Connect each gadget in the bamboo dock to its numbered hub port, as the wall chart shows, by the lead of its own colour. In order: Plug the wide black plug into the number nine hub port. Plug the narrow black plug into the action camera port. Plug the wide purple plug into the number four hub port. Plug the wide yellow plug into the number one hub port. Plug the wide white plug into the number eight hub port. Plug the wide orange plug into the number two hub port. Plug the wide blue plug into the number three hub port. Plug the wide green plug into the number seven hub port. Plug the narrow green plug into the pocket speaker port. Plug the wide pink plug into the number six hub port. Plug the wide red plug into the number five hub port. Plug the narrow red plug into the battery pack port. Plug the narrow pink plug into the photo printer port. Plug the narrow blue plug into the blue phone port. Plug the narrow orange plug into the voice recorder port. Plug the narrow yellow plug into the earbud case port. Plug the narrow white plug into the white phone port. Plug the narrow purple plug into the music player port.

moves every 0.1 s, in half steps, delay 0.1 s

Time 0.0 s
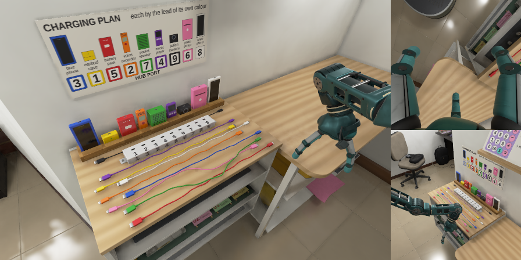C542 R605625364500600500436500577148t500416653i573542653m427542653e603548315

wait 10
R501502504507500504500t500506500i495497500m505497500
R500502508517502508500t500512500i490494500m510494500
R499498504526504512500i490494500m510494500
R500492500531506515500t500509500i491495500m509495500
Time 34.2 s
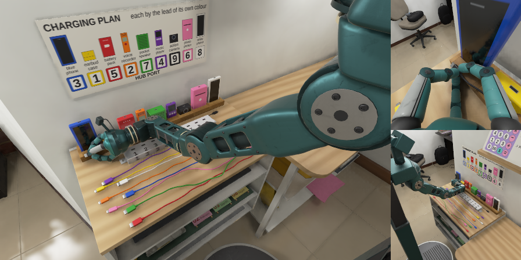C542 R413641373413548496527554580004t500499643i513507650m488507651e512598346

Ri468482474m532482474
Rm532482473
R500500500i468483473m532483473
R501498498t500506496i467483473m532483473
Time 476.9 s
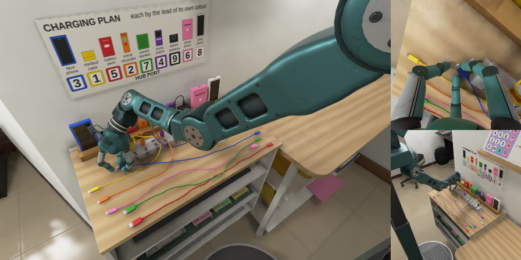C542 R439645363488599491579515560027t500478653i519511652m481511653e510577339

hold
hold
R504502499t500502500i499499500m503498499
R505502497t500504498i496498498m506497497
R507502494
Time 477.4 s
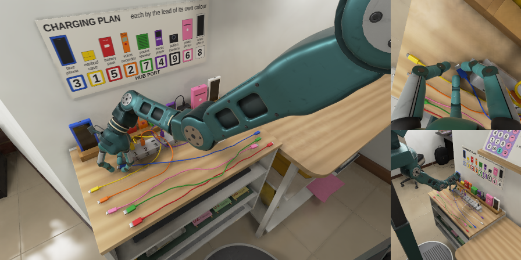C542 R439645362488599491578515560026t500478653i518510652m481511653e510577338

R508502490t500503499i497498499
R509502487m502499500
R511502485
R513500480
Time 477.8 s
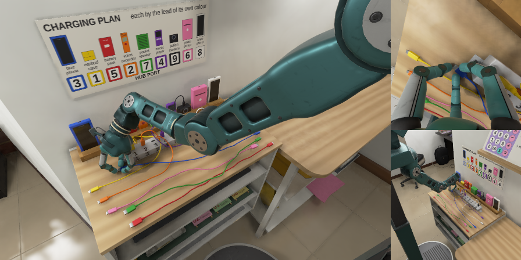C542 R440645361488599491579515560017t500482651i515509651m486508650e513579337

R515500480t500501500i498499500
R514500482499502502500t500498501i502501502m497502502
R514502482495504505500t500498501
R514502484491510513500m496502502
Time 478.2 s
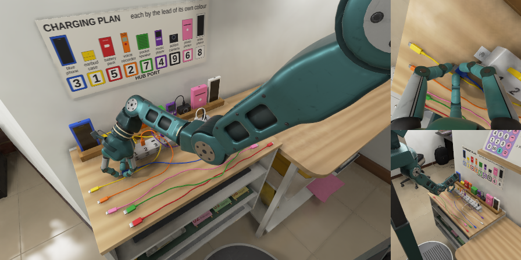C542 R443645356487599491579516560017t500483652i515509652m486508651e517583333

R515502488485516520500
R516502492482518527500m497502501
R517502494481518530500
R516504498481516530500i501501500
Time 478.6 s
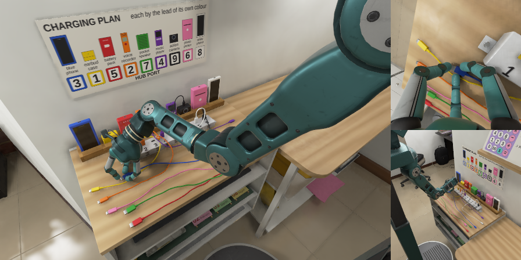C542 R446645354472595484581532549021t500481652i516509653m484509652e526588329

R514504505483514531500
R517506508484510533500m497502501
R517506510485508531500
R512506507490504519500
